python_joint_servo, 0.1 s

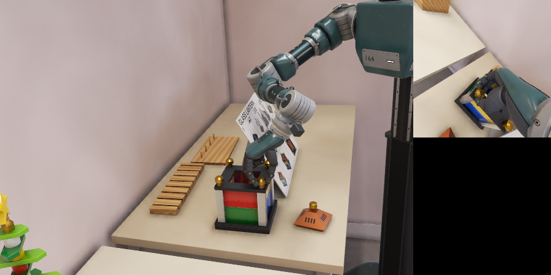R joints 63 14 -79 87 27 -98 98, 585 29 161, 0 1 -100, 85 -52 -1, 17, tips 14 31 124, 24 63 125, 6 62 125, -10 43 56, -22 42 51. Torso joints 824. Base. Camera 1222 892 714, -45 -81 -36, -85 51 -9
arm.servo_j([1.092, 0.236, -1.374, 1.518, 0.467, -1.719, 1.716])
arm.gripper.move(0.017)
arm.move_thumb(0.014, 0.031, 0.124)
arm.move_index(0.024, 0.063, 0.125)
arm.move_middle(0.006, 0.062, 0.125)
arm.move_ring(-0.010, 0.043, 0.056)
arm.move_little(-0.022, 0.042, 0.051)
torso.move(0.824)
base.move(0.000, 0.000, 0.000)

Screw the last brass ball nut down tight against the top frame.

arm.servo_j([1.079, 0.114, -1.320, 1.353, 0.459, -1.912, 1.951])
arm.gripper.move(0.002)
arm.move_thumb(0.016, 0.041, 0.121)
arm.move_index(0.023, 0.058, 0.123)
arm.move_middle(0.006, 0.058, 0.123)
arm.move_little(-0.021, 0.041, 0.051)
